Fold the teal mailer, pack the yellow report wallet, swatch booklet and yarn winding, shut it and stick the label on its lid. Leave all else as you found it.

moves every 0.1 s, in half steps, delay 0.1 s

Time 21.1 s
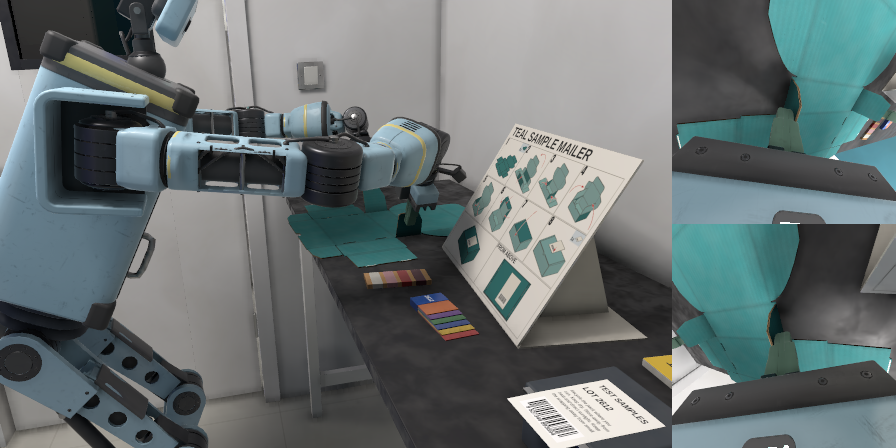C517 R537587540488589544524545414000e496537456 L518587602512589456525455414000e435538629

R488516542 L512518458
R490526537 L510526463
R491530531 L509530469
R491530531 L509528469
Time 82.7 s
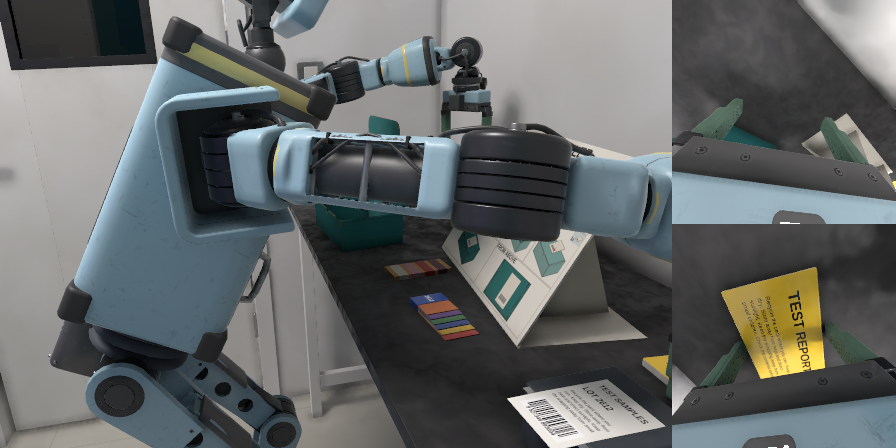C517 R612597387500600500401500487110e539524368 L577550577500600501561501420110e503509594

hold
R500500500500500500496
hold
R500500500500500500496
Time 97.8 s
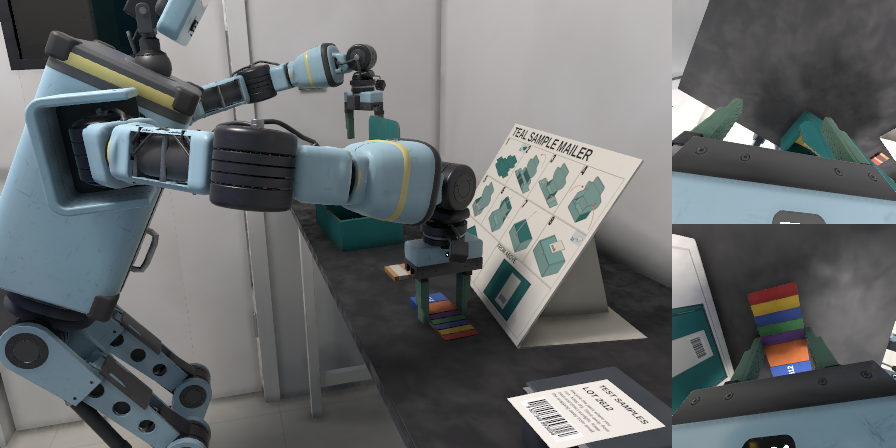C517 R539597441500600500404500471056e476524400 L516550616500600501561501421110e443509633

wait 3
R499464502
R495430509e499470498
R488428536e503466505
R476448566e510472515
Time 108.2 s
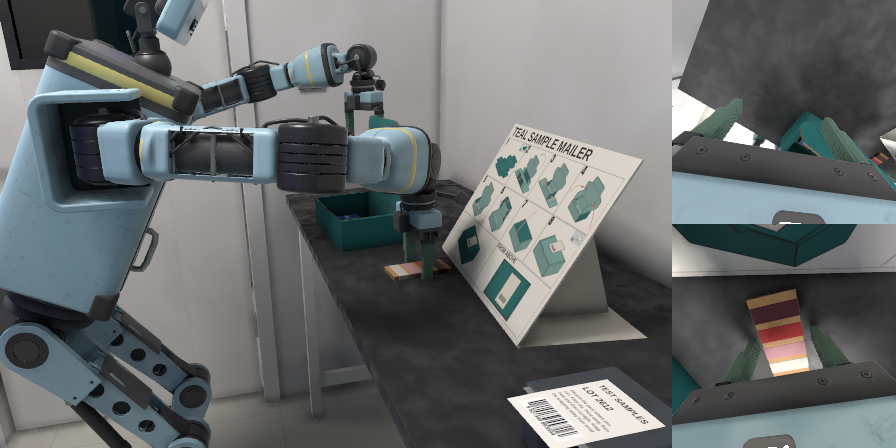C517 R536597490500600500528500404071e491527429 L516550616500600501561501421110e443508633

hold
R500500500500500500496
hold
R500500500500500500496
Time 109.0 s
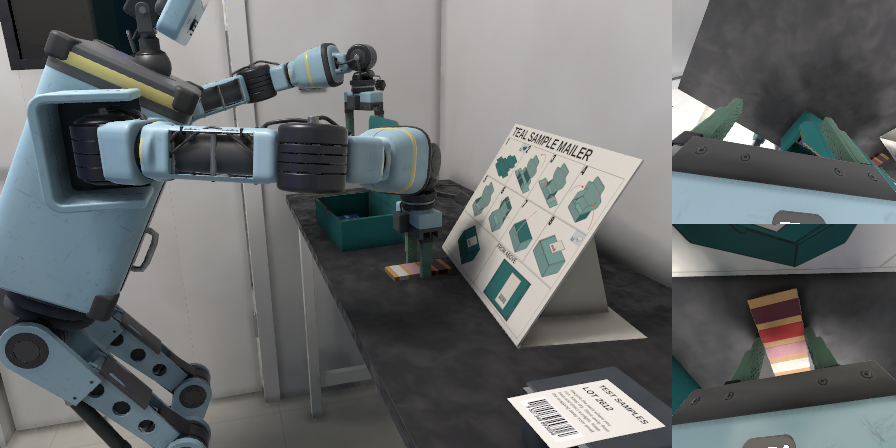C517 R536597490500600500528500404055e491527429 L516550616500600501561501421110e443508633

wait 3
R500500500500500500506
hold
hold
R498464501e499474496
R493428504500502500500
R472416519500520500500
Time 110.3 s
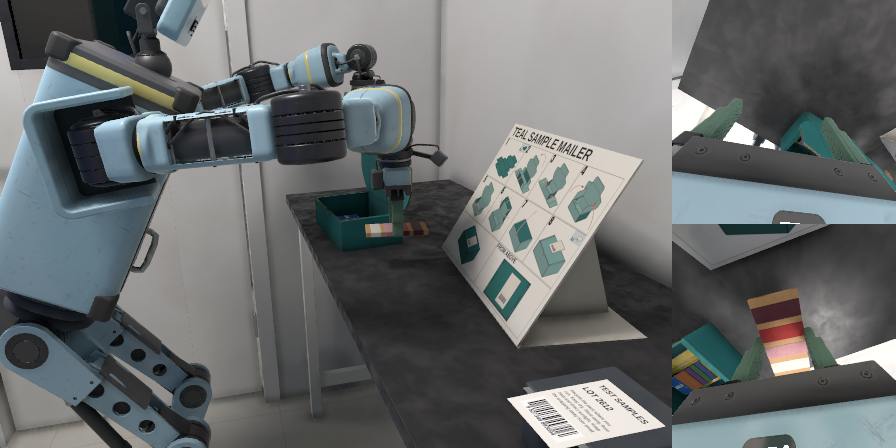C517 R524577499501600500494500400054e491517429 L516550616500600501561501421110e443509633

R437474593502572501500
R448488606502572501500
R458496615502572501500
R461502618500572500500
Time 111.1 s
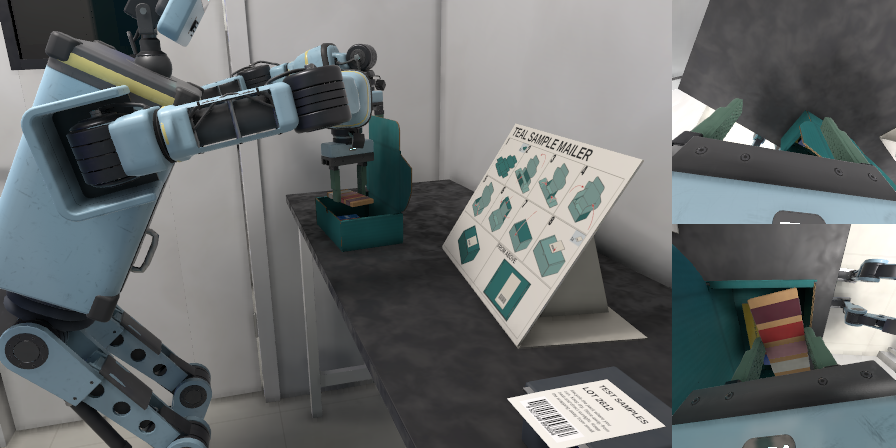C517 R503572545500600500410500456054e492510466 L516550616500600501561501421110e443509633

R491502531500520500500
R499500510500508500500
hold
hold
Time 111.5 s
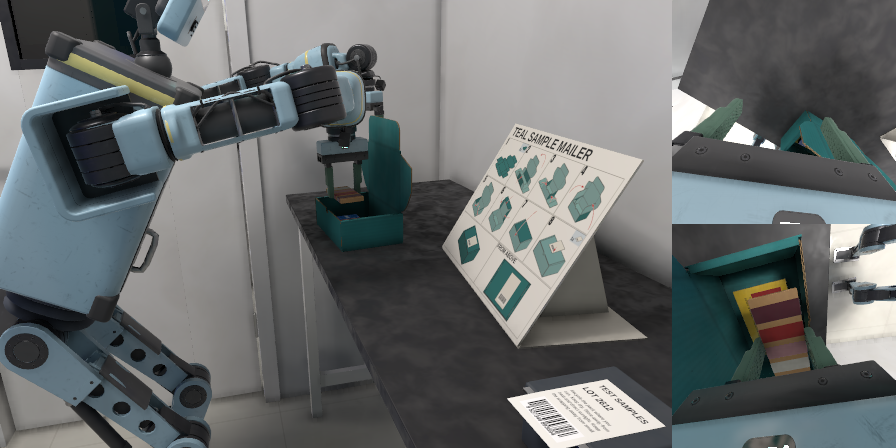C517 R501573552500600500405500470054e490510476 L516550616500600501561501421110e443509633

hold
R513510506
R525522513
R521538514500502500500
R512548508
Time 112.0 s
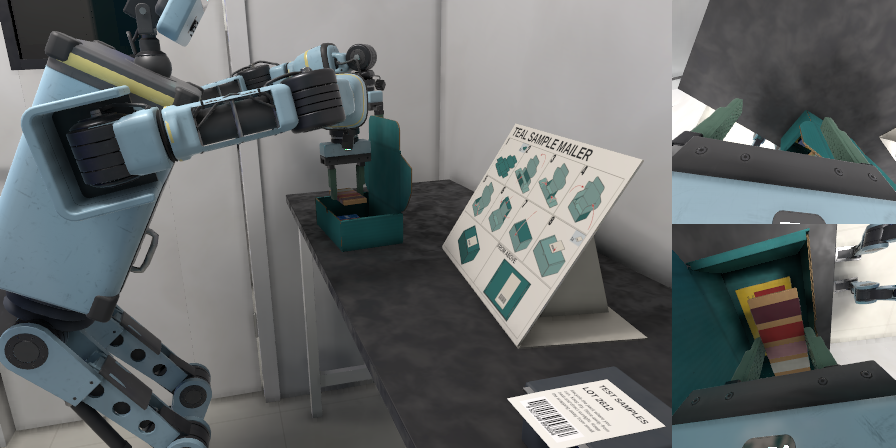C517 R503575553500600500405499470054e490512478 L516550616500600501561501421110e443509633

R505552504
R502550501
R502542501
R500532500500500500515
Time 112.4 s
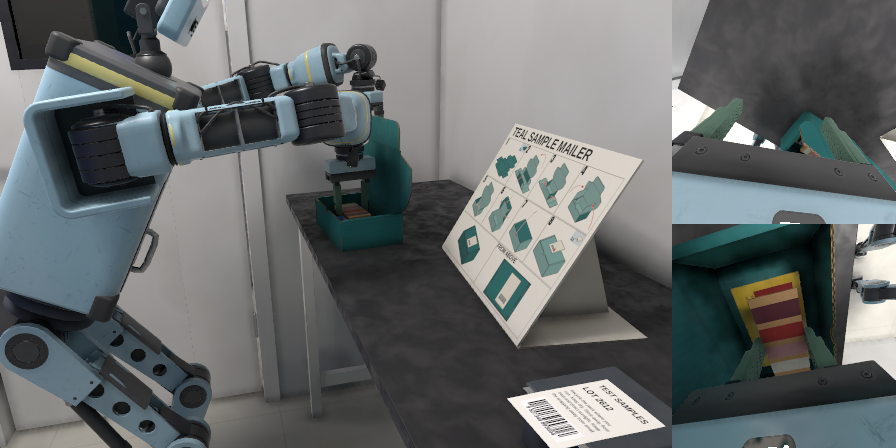C517 R505585554500600500404500470054e490518480 L516550616500600501561501421110e443509633

R500516500
hold
R500500500
hold
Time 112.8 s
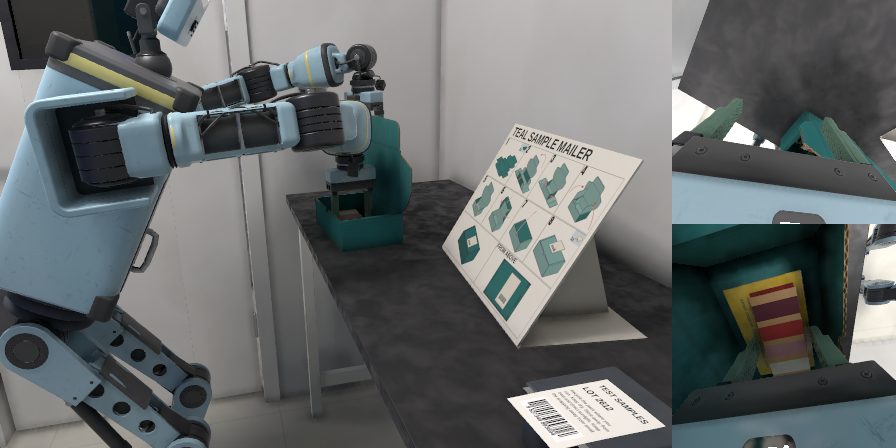C517 R505590554500600500404500470069e490521480 L516550616500600501561501421110e443509633

hold
R500464500
R499428496
R500416477
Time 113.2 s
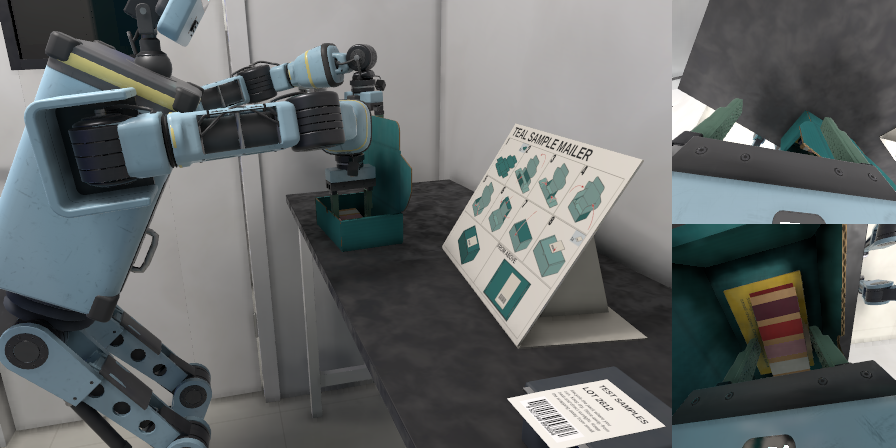C517 R505587554500600500404500470069e490519480 L516550616500600501561501421110e443509633

R499426452500496500496
R509446422500482500500
R518466397499468502496
R524480384499460502500e510486389
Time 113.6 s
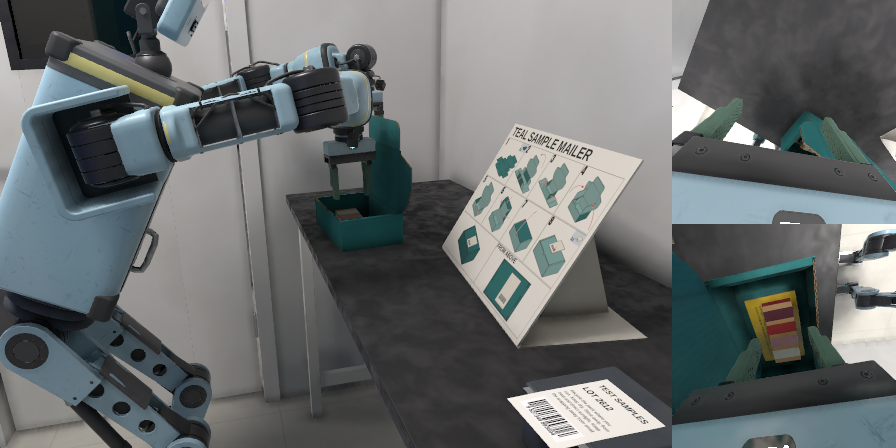C517 R506571544501600500406500465065e492510469 L516550616500600500561501421110e443509633

R524482382500458500496e501488390
R524484384499458502500e494494388
R526486385498456501496
R528482383498456499500
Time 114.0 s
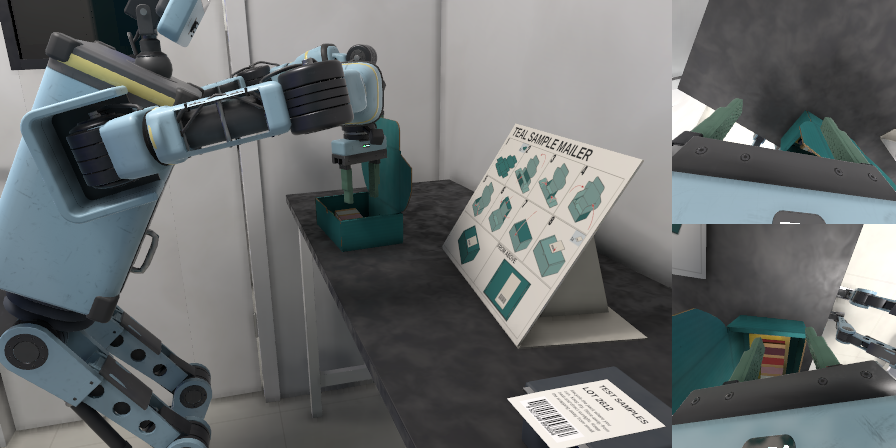C517 R511567519500600501421500438058e492508444 L516550616499600500561501421110e443509633

R526486383498458501496
R524484382499458502500
R524486392499460502496e467504416
R515490431498476499500e478496452
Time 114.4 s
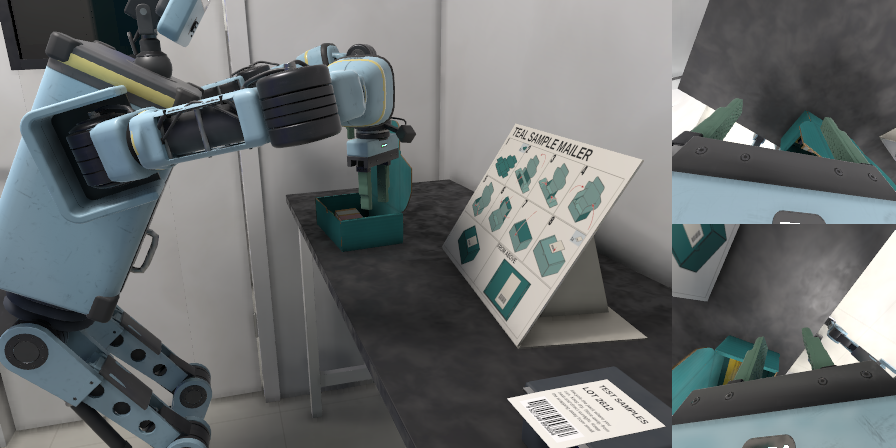C517 R516564494500600500445500416050e487509422 L516550616500600500561501421110e443509633

R504496476498492499496
hold
R501500502500500500496
hold
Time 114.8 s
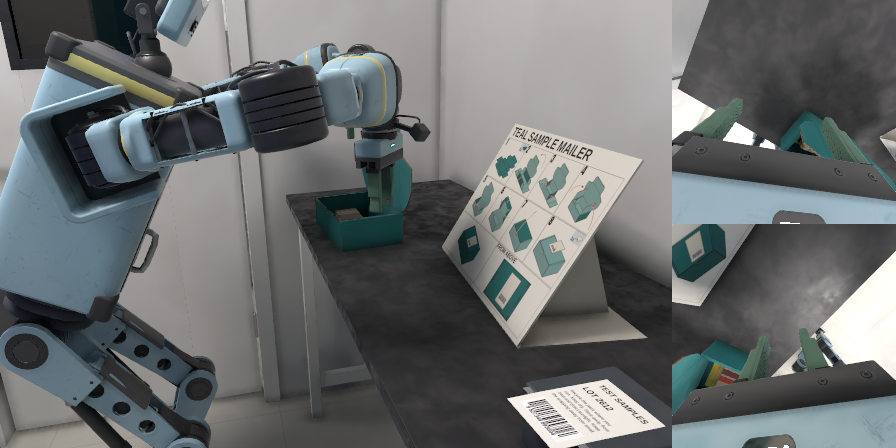C517 R518562485500600500455500411042e484509416 L516550616500600500561501421110e443509633

R500500500500500500497 B500500501
B497504510
B493511524
B491515533
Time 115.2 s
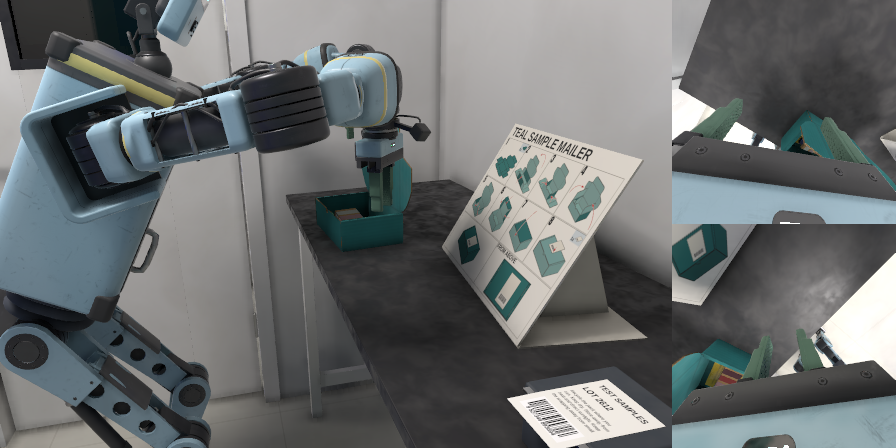C517 R519563487500600500456500410035e485509417 L515550617499600501562501422110e441509634

B492513527
hold
hold
hold
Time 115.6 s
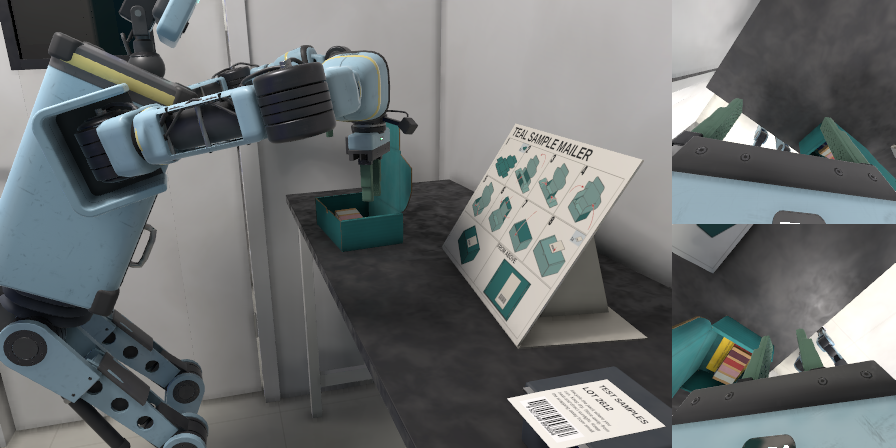C517 R514562503500600500462500407035e487509430 L501550633500600500568500426110e427509642

hold
hold
hold
hold
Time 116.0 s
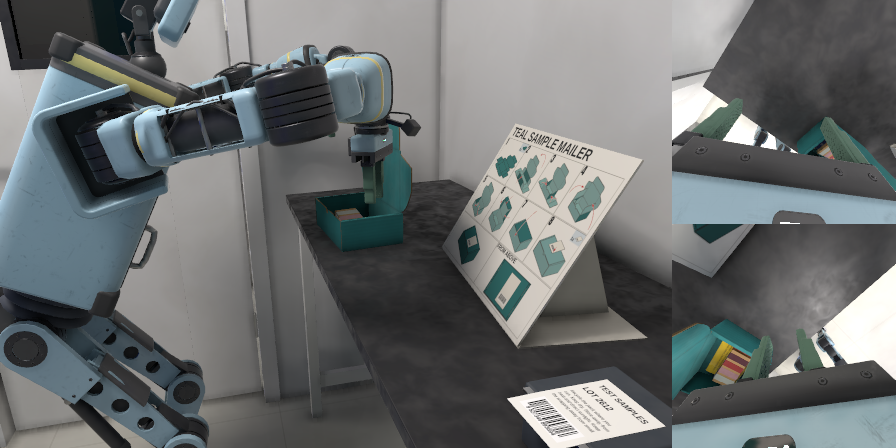C517 R515562501500600500462500408035e487509429 L503550631500600500567501426110e428509642

hold
hold
hold
L474516466500490500460
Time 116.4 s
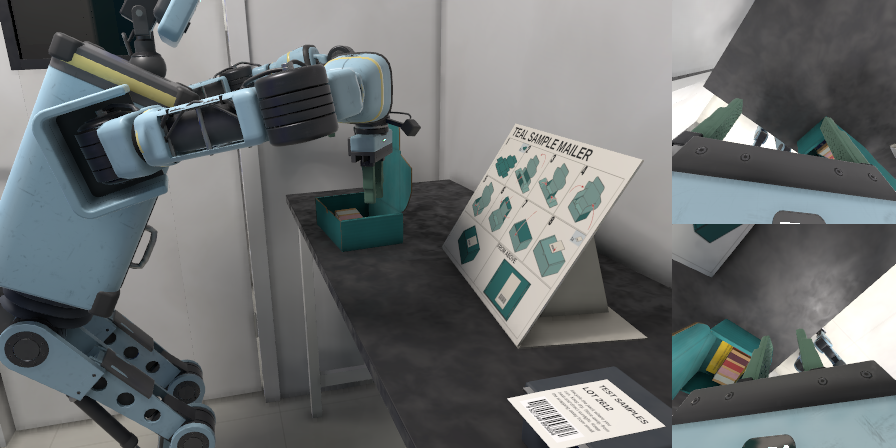C517 R516562501500600500462500408035e487509429 L503550631500600500567501426110e428509642

L449532430500480500460
L436538416500476500460
L436538418498476499460
L441538421498478501464
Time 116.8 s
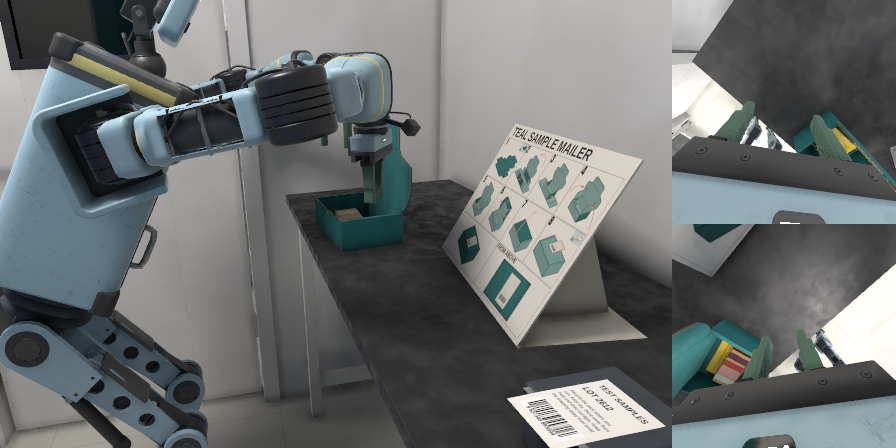C517 R515562501500600500462500408035e487509429 L494555619500600501575501434071e423511646

L447534429498480501500
L463522452498486501500
L482510476
L494504492
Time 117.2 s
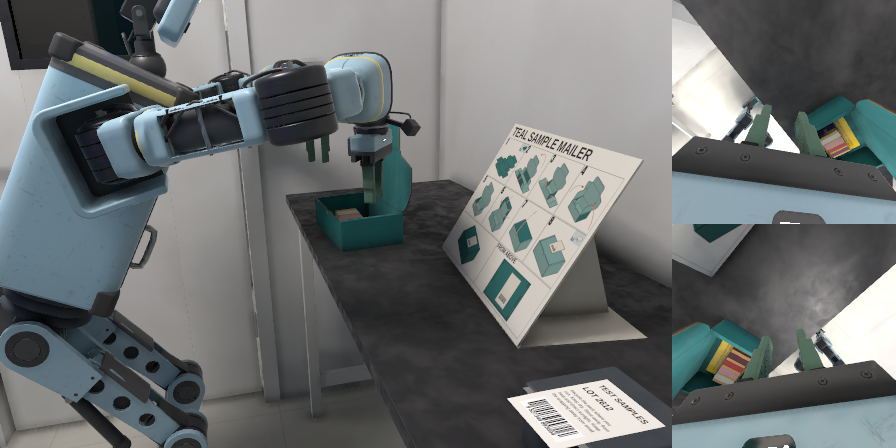C517 R515562501500600500462500408035e487509429 L483562605500600500584500446035e421514649

L499502498500500500500
hold
hold
hold
R526472518500530500500 L534472503499470502500e521478483
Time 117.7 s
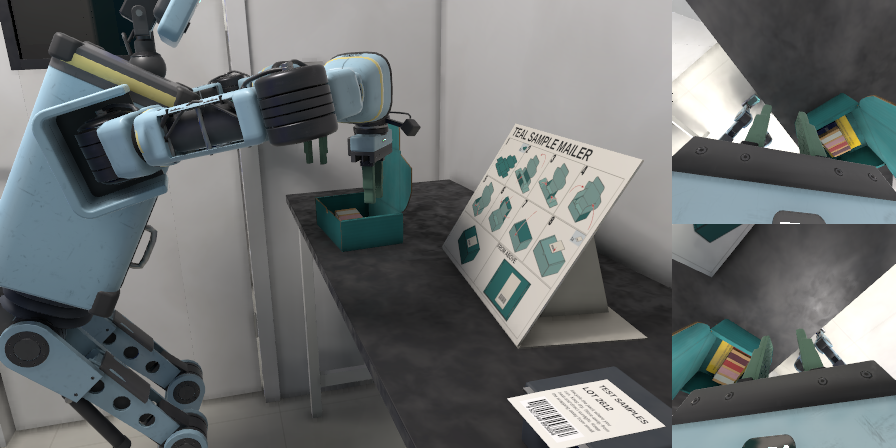C517 R515562501500600500462500408035e487509429 L483562604500600500584500446035e421514649

R551444533500558500500 L567444506499442502500
R562434540500570500500 L581432506500432500500
R562438540500570500500 L579436507500432500500
R561434542500570500500 L579432505500432500500
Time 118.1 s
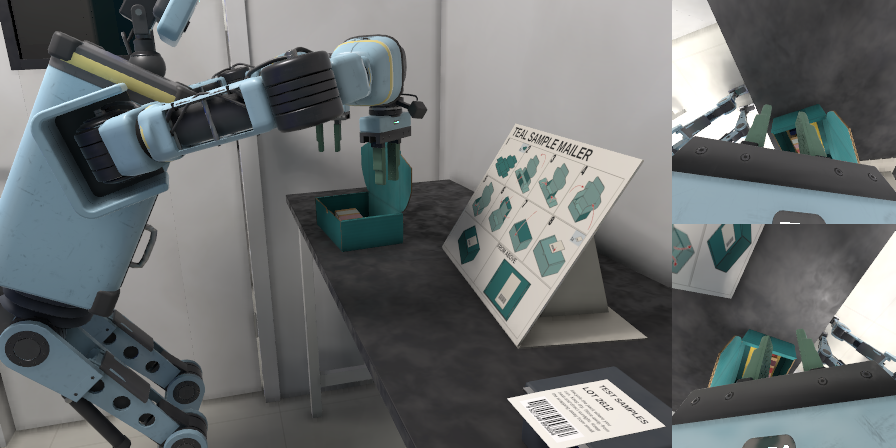C517 R524553506500600500433500426035e489504438 L494553605499600500597501477035e428508642

R554438544500568500500 L577438500500436500500
R536464558500552500500 L565466474500452500500
R514496568500532500500 L549502451500470500500
R501528556499516498500 L529532456
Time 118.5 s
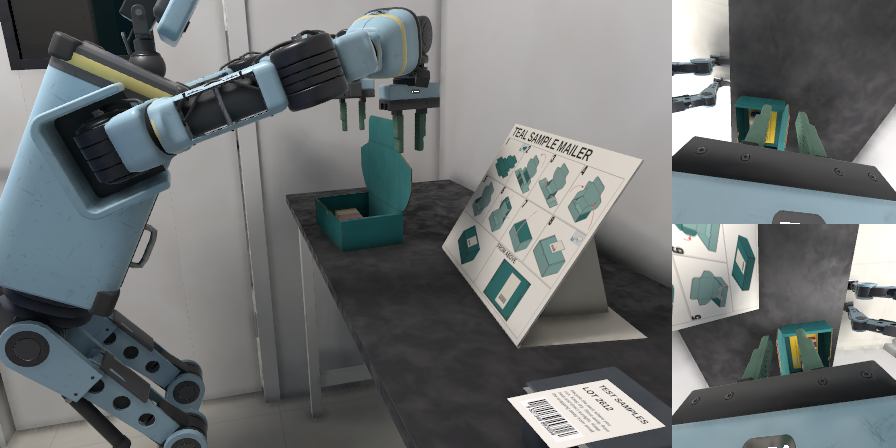C517 R535541517499600500406499465035e491499456 L510541603499600499597501522035e439502627

R497550532 L513550475502496499500
R496562513 L503560488
R497560503502498501465e505520489 L502558494500500500465
R500538500 L500538500
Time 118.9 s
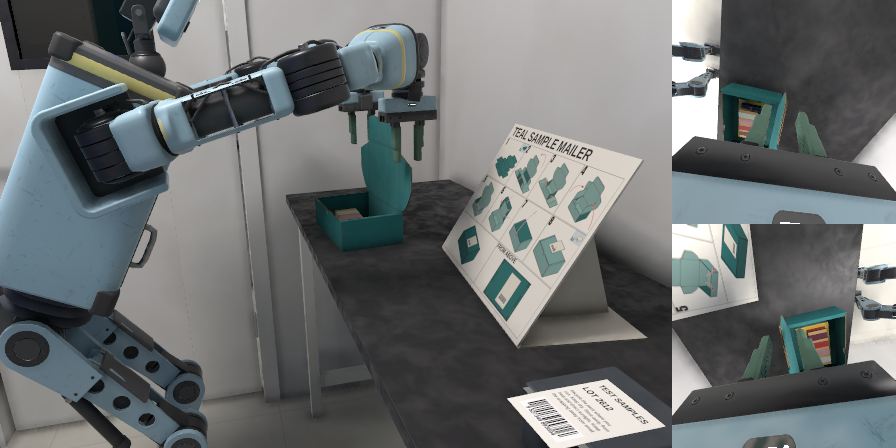C517 R535550525499600499404499472035e492503462 L514550596499600500596501528035e443507623

R500512500500500500500
hold
hold
hold
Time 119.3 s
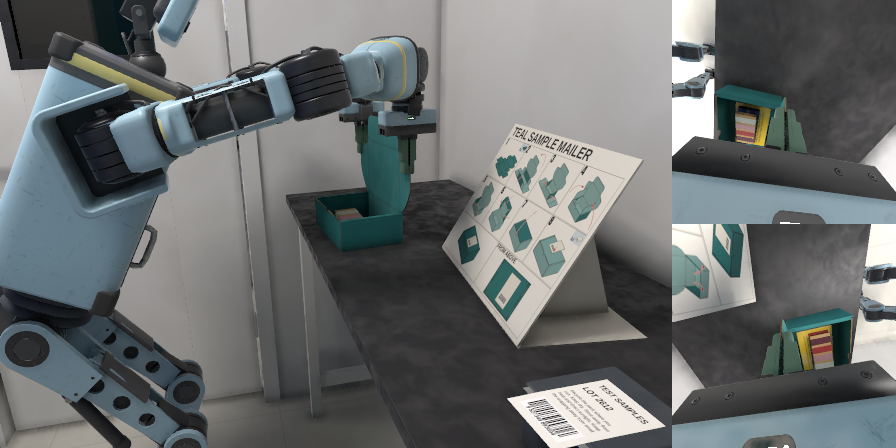C517 R535555525499600499404499472002e492504461 L514555596499600500596501528002e443509624

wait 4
L501498498
hold
hold
hold
R490500499500526500500e502500501 L491500495500474500500e493490509
R480500497500554500500e498492485 L482500491500446500500
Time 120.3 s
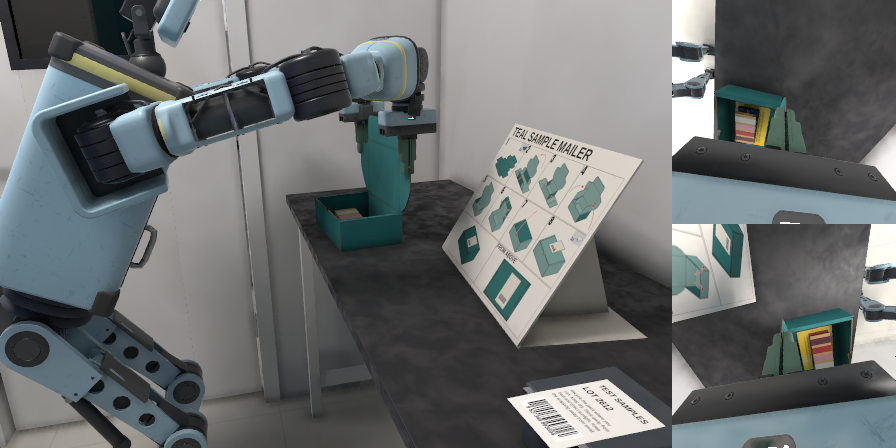C517 R535555525499600500403499474002e492504461 L514555596499600500595501530002e443509624

R473500499501568498500 L477498485500434500500
R474500503501570498500 L480498484500430500500
R474502505501570498500 L481502480498430499500
R471500508501570496500 L479500478499430498500
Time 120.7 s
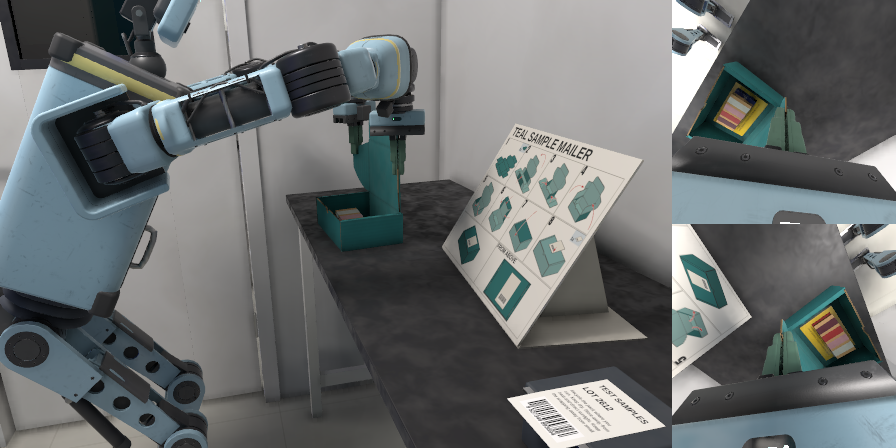C517 R530555525500600500403500523002e492502458 L509555593500600500570500572002e441506627

R470502510504570495500 L480500476499430496500
R472504513506570493500 L482502474500430494500
R472506513507568490500 L482504474499430489500
R473506513510566486500 L483506472497432487500
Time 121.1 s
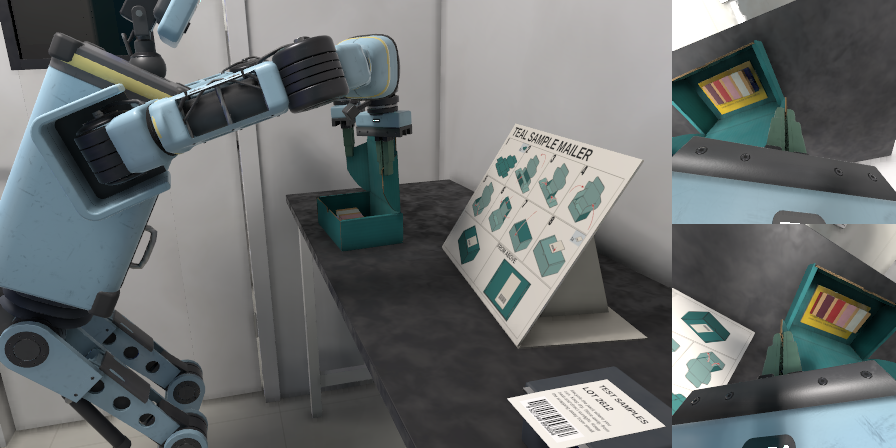C517 R522556528506600502431503573002e491499455 L505556587507600502518496598002e438504630

R473510515513566483500e492478485 L485508473497434482500
R473512513516564480500 L484510475496436478500
R474516511519554476500 L481514478495446474500
R476520506518542472500 L480518482498458470500
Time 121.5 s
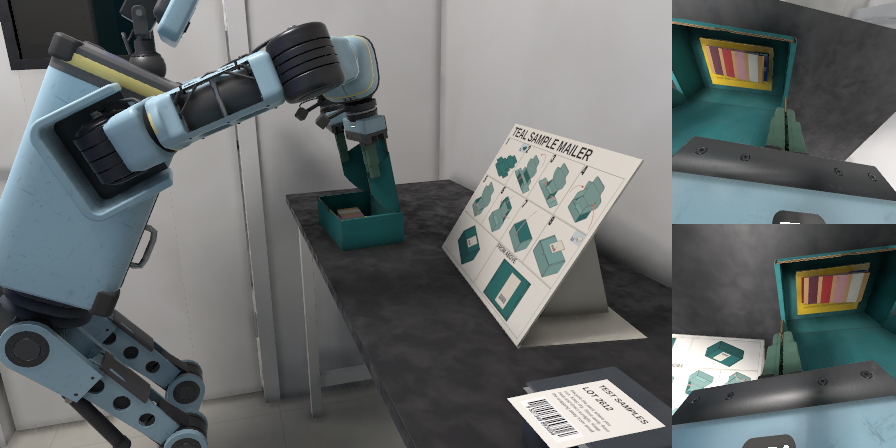C517 R517558531519598506466501594002e489496453 L502558582520598506478498598002e436503632

R478524496515524467500 L480520488502476469500
R480526490512508464500 L478524496505490468500
R482528489510502463500 L478526498509498467500
R484530489510500463500e498496493 L477528500511500468500
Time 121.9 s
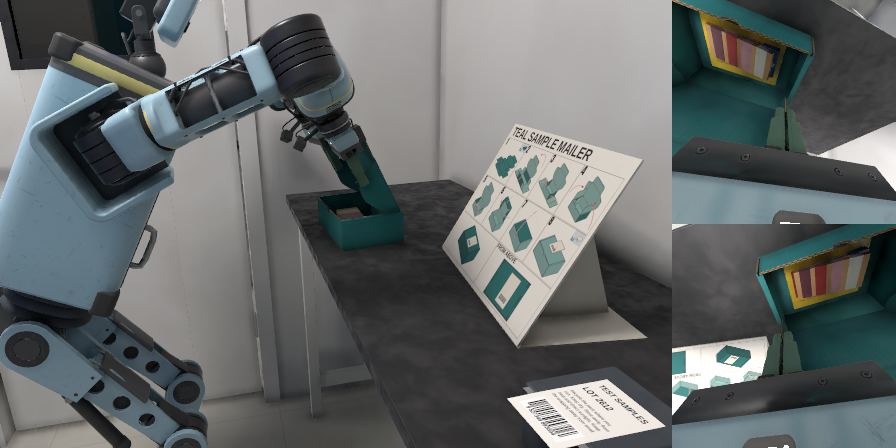C517 R512562531542590512478497597002e488494449 L498562579544589513466503594002e433503635

R486530490509498469500e501506502 L481528501509502474500
R489530489505498474500e505512504 L483528502508502479500
R491530489504498478500 L487528503507502483500
R492530492504500478500 L489528503506502485500e504514499
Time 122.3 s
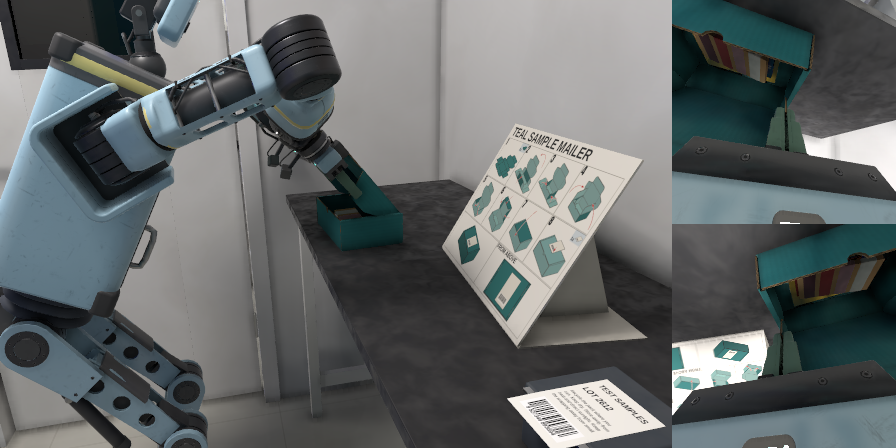C517 R508568529560578518474497597002e488494449 L494568578561577518469503595002e432505637

R494532492503500482500 L489530503506502487500
R496532493501498488500 L491528504505502491500
R498524493 L493520502502500499500
L497512503
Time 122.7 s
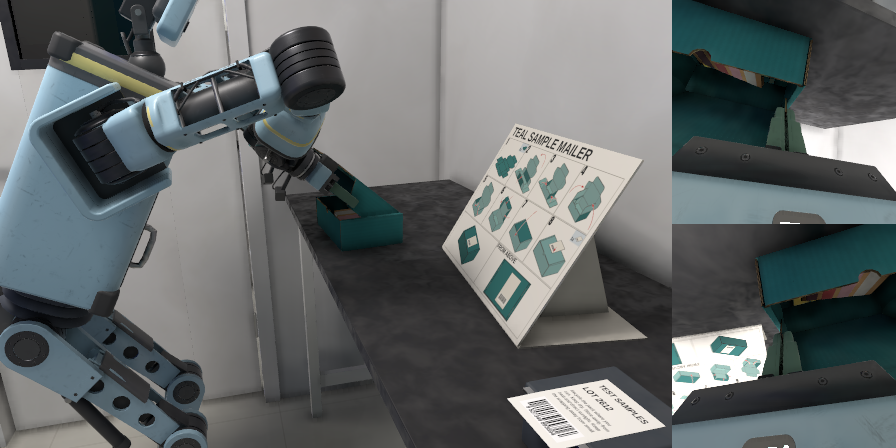C517 R506572529571567522472499596002e490498452 L492572578571567520471501596002e433509637

R502514494
hold
L497508503498500506512
hold
R501512496
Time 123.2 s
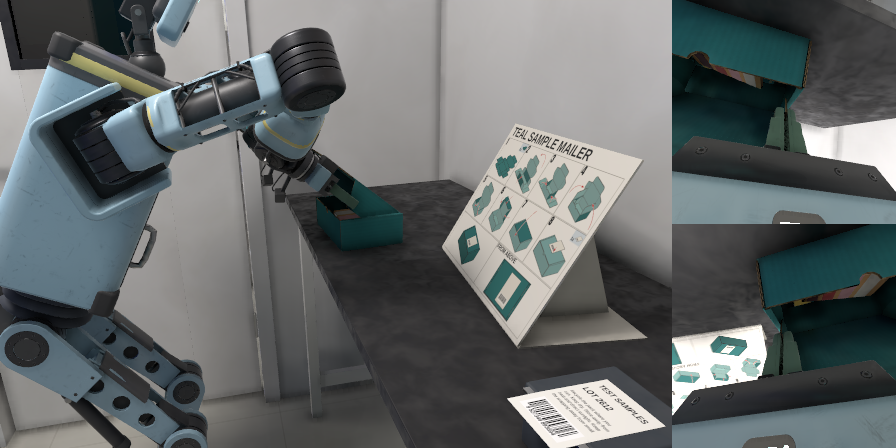C517 R506573528571567522472498596002e490499452 L491573578570568520471501596014e433510637

hold
L500500500
L492492498
L483482495
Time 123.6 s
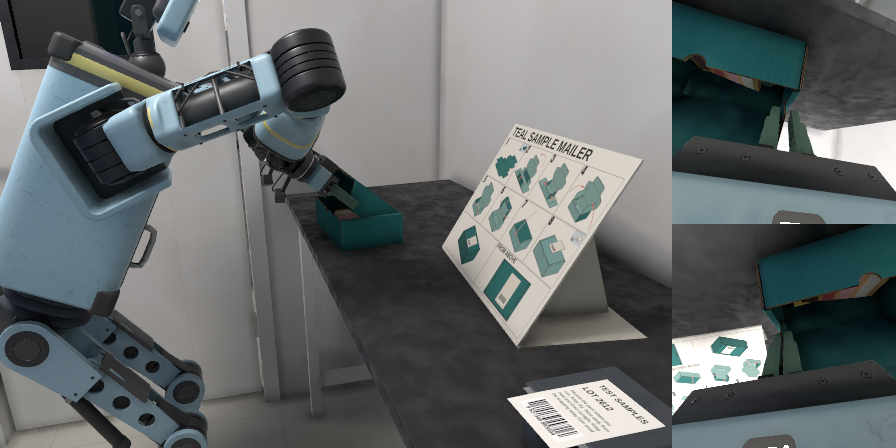C517 R506573528571567522472498596002e490499452 L491573578569569520471501596014e433510637

L479476494
L478478498499500502500
L479490517498498506500
L476502541497500512500e457492536
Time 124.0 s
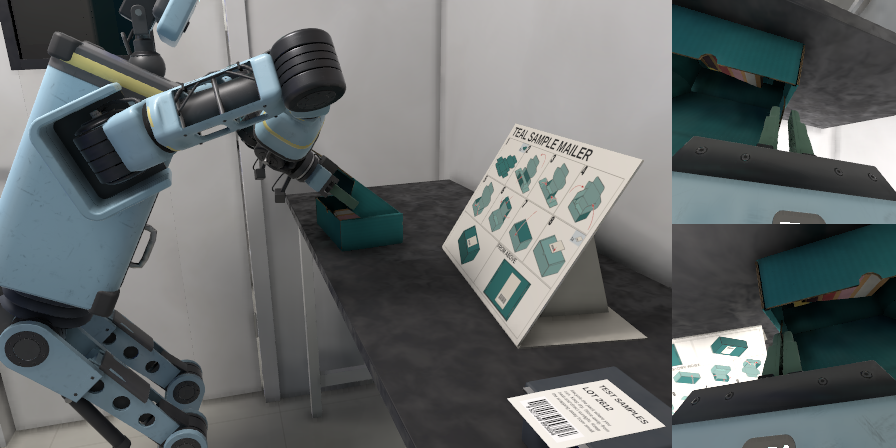C517 R506573528571567522472498596002e490499452 L487569577569569520471501596014e432507638

L474510557495500519500e442492546
L469512560493500525500e435496548
L468512555493500527500e436498544
L473510546493500525500
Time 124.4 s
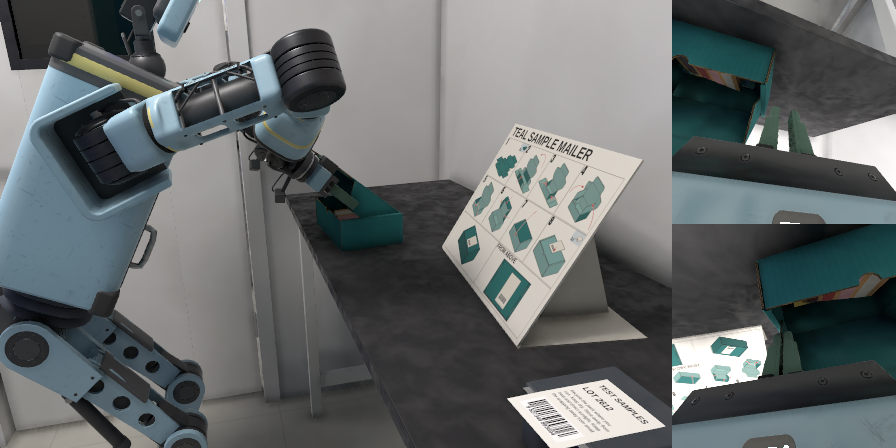C517 R506573529571567522472498596002e490499452 L481570588559579518471501596014e421506647

L481508530495500517500
L492504514497500510500
hold
hold
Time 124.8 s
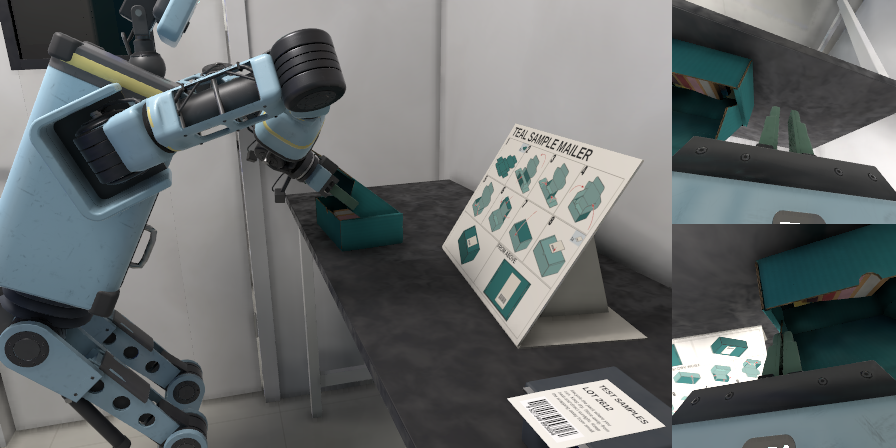C517 R506573528571567522472498596002e490499452 L476572595548586514471501596014e412506652

hold
hold
hold
L502502501
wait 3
L538482521497500512540
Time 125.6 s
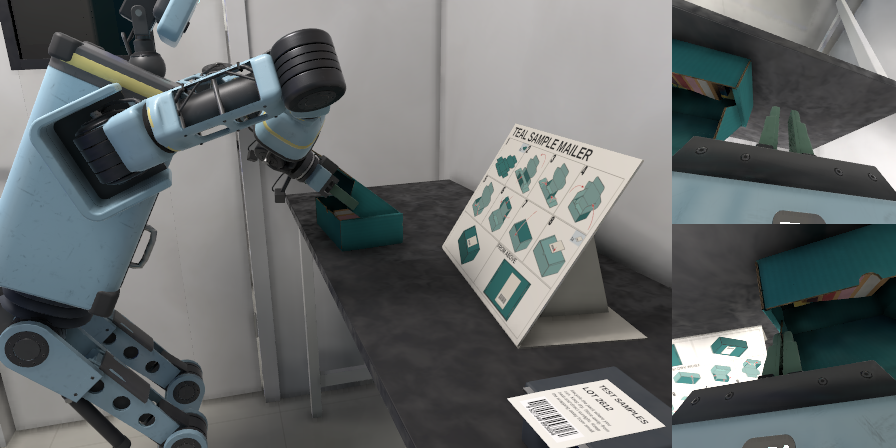C517 R506573528571567522472498596002e490499452 L476572595548587514471501596014e412506652

L575462544494502523540
L589450552491502526540
L589454547493502527540e537478471
L590468529493502525540e560482454
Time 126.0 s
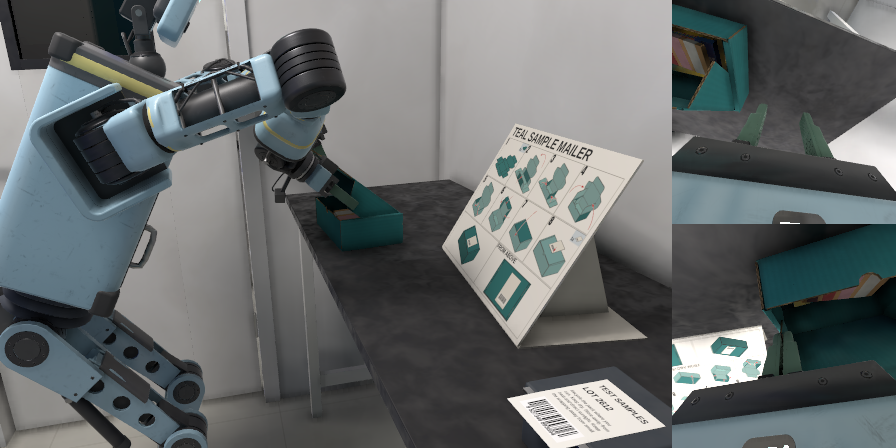C517 R506573528571567522472498596002e490499452 L491564604533594510471500596054e415504650

L591486509493502525540
L586504489494500523528
L582516475494500521500
L575522469495500517500
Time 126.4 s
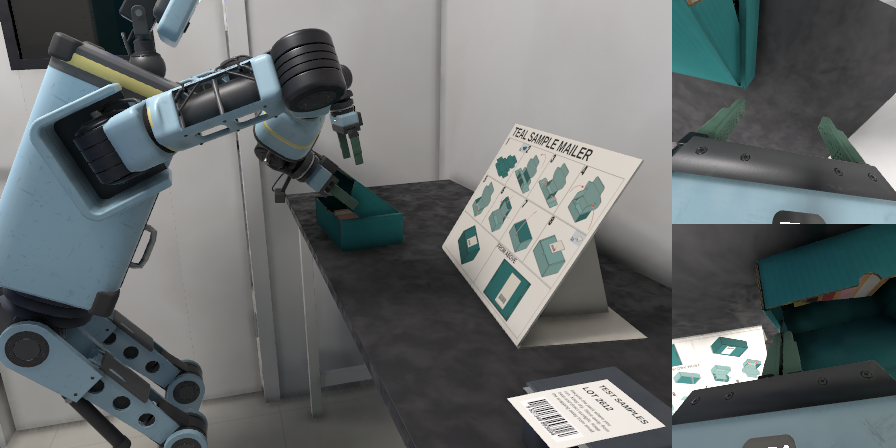C517 R506573528571567522472498596002e490499452 L510562605515599504472500596103e430503638

L565522466496500515500
L557520466498500516500
L550522462498500514500
L542532439
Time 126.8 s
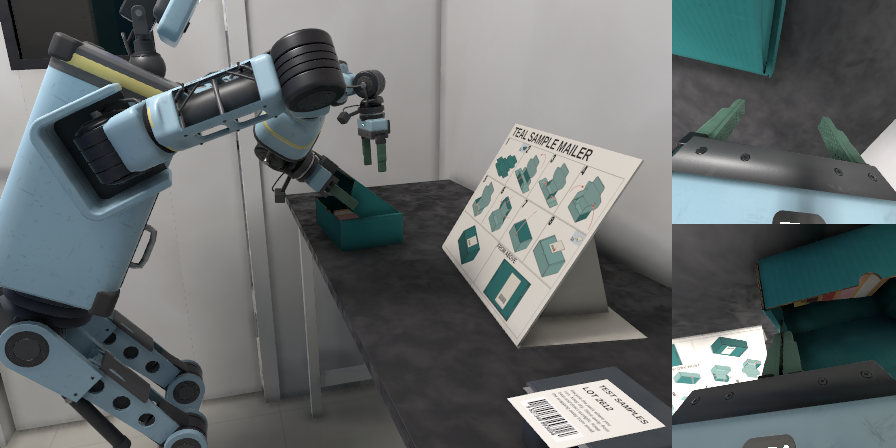C517 R506573528571567522472498596002e490499452 L523567597502600500473500596103e446509619

L532540413499498502500
L526542399
L520544398
L512548412
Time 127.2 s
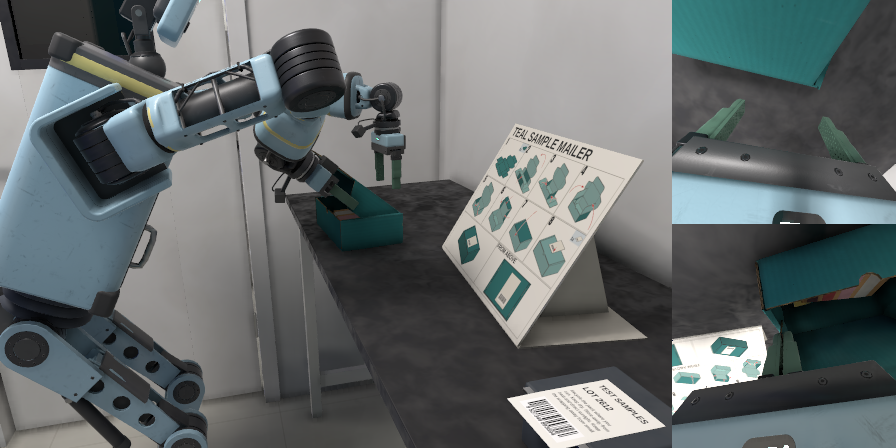C517 R506573528571568522472498596002e490499452 L529575578499600499472500596103e455516600

L504552435
L498552462
R501510496496502505512 L491554481
L486554492
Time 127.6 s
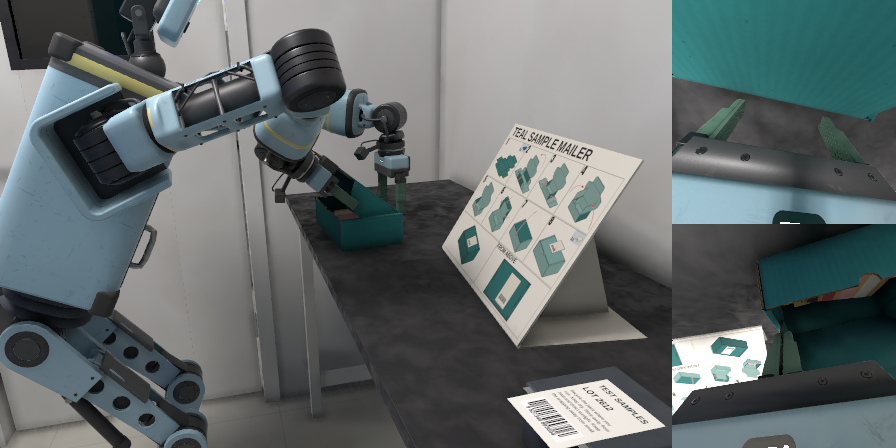C517 R506573528571567522472498596002e490499452 L530586566500600500472500596103e457522589

R501508496 L485552496
R491500493 L490532497
R482490491
R477482492 L500500500
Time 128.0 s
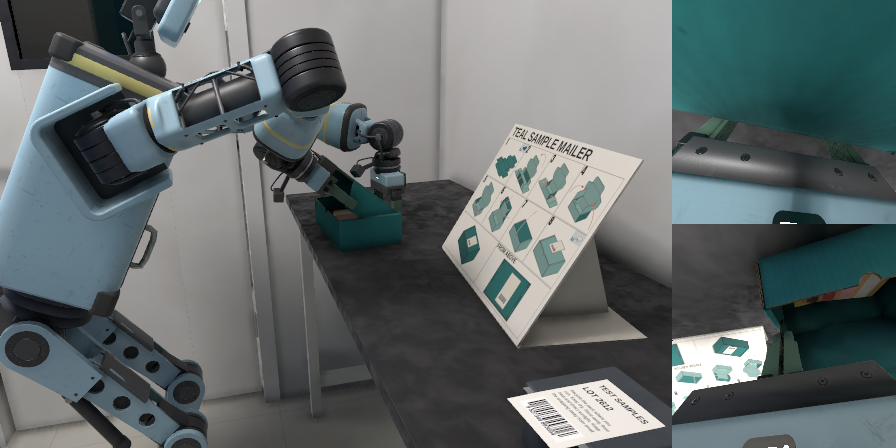C517 R505572528570568521473499596010e490499452 L527595565500600500472500596103e456526593

R478478490499500504500e492480492
R491488473498500508500e490486468
R503502451497500512500e487494440
R507512436495500519500e482496422
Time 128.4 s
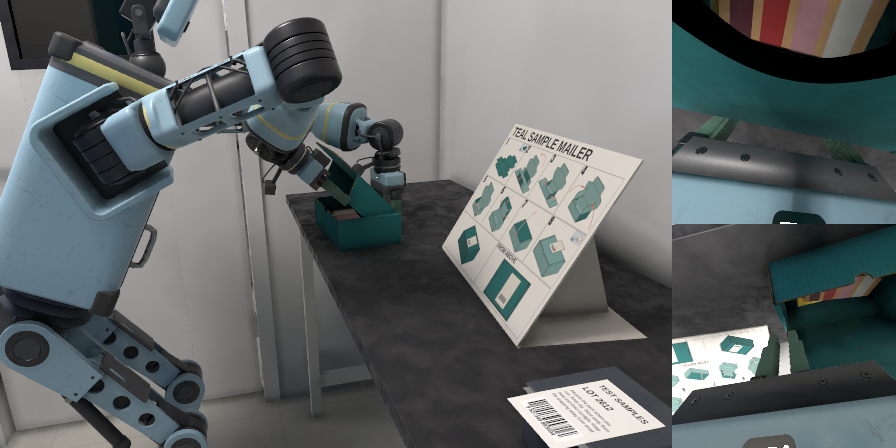C517 R502569523567572520473499596014e489495449 L527594565500600500472500596103e456526593

R507512431491500525500
R506512425490500528500
R506506425488496528486e471524403
R517462455481474516500e469504431
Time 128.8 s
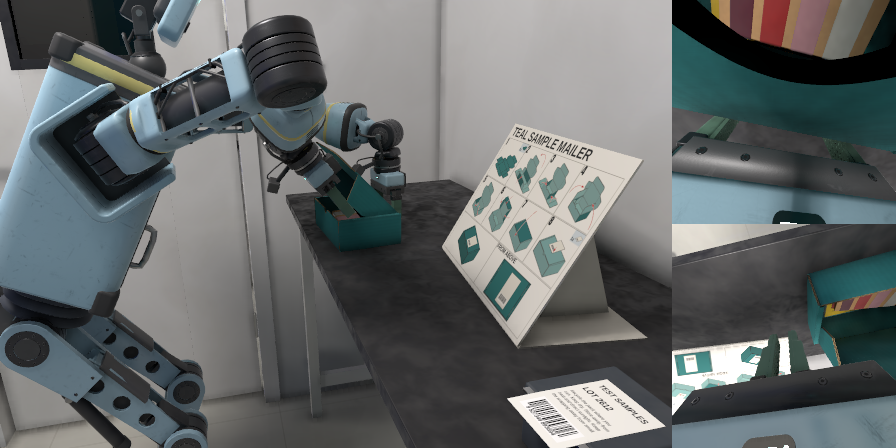C517 R503571508553584515473499596013e484496431 L527594565500600500472500596103e456526593

R525414492475450501500e470472467
R529390514471438494500e479472486
R524394517469436493500e493494494
R503412526471436494500
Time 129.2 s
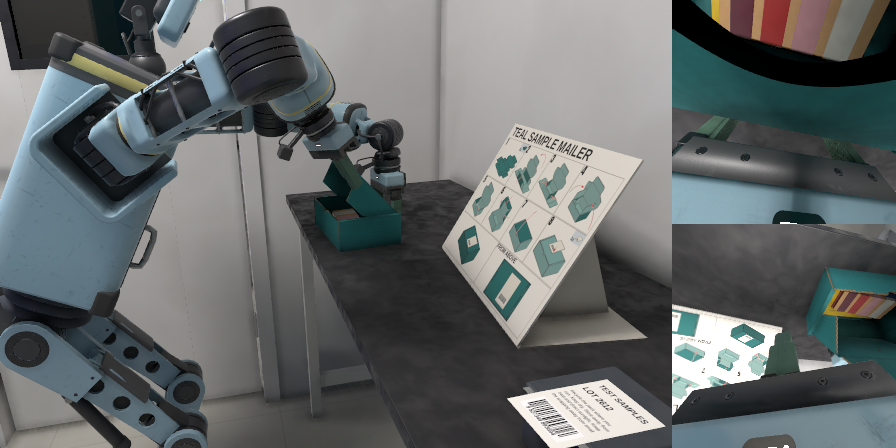C517 R508554506546587517441516579000e478494420 L527594565500600500472500596103e456526593

R476432541471434494500e508482529
R453450558471434492500e516484546
R441462564473434493500e516478556
R441472571473436493500e513468566
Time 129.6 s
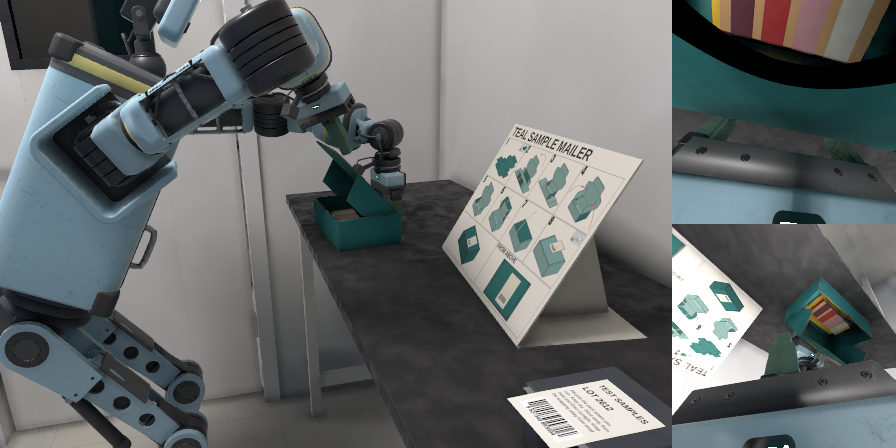C517 R502540516541589520413532537000e479491426 L527594565500600500472500596103e457526593

R450478577475438491500e512468578
R465494588478444490500e513476589
R481508590480454490500
R491510564487470494500
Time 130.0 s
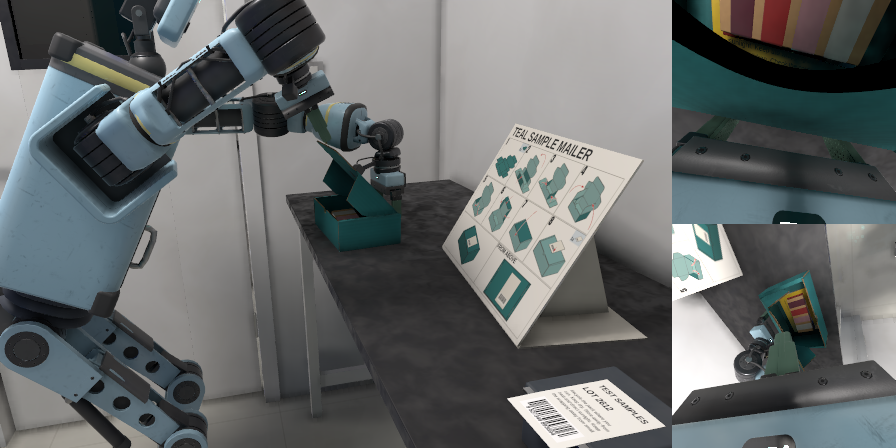C517 R493536533538590521409541490000e482484442 L527594565500600500472500596103e457526593

R495504532495486496500
R499500510
hold
hold
